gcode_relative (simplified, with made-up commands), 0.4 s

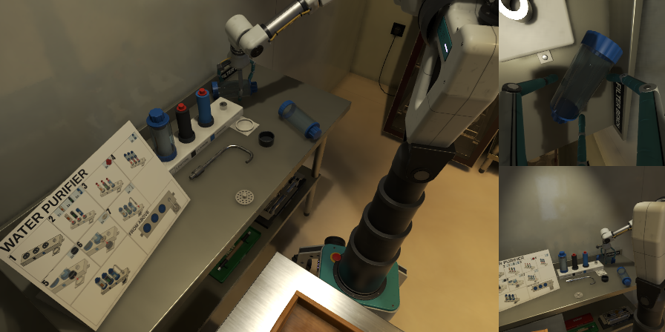R 585 -467 38, 12 -28 -95, 38 -87 31, 112, tips 0 -61 200, 54 31 200, -54 31 199. Base. Camera 270 683 884, 15 -65 -74, -97 -23 0

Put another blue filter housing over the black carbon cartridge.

G91 G1 X0.0 Y0.0 Z0.0 A0.0 B0.0 C0.0 S75.5
M100 (thumb) 0.0 20.0 -0.8
M100 (index) -4.0 -2.2 0.0
M100 (middle) 3.1 -2.4 1.0
